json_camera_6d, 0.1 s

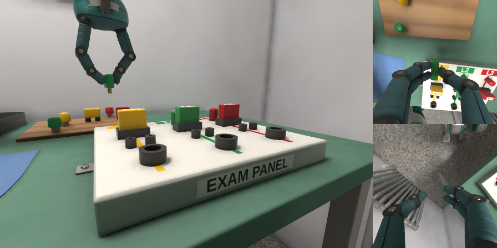R 379 -89 147, -2 98 20, -97 -7 25, 34, tips 0 -26 145, 12 25 146, -12 25 147. L -154 -95 343, 0 98 20, 85 -10 51, 9, tips 0 13 145, 12 -13 147, -12 -13 147. Base. Head 14 12. Camera 103, 0 -98 -20
{"right": {"position": [0.379, -0.089, 0.147], "rotation": [-0.258, 0.189, -0.947, -0.966, -0.071, 0.249], "gripper": 0.034, "thumb": [0.000, -0.026, 0.145], "index": [0.012, 0.025, 0.146], "middle": [-0.012, 0.025, 0.147]}, "left": {"position": [-0.154, -0.095, 0.343], "rotation": [-0.522, -0.175, 0.835, 0.853, -0.104, 0.511], "gripper": 0.009, "thumb": [0.000, 0.013, 0.145], "index": [0.012, -0.013, 0.147], "middle": [-0.012, -0.013, 0.147]}, "base": [0.000, 0.000, 0.000], "head": [0.249, 0.202]}

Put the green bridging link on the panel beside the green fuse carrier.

{"right": {"position": [0.379, -0.089, 0.147], "rotation": [-0.258, 0.189, -0.947, -0.966, -0.071, 0.249], "gripper": 0.034, "thumb": [0.000, -0.026, 0.145], "index": [0.012, 0.025, 0.146], "middle": [-0.012, 0.025, 0.146]}, "left": {"position": [-0.133, -0.092, 0.332], "rotation": [-0.662, -0.154, 0.734, 0.750, -0.132, 0.648], "gripper": 0.000, "thumb": [0.000, -0.003, 0.138], "index": [0.012, 0.000, 0.142], "middle": [-0.012, 0.000, 0.142]}, "base": [0.000, 0.000, 0.000], "head": [0.247, 0.202]}
